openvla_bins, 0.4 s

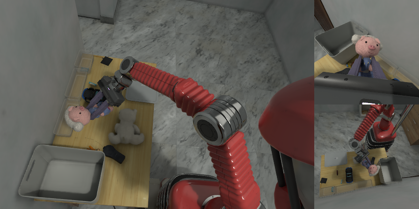R -288 37 871, -70 64 30, -53 -76 37, 36. Camera 1043, 16 -51 -84

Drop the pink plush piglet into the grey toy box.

128 128 126 128 129 128 61
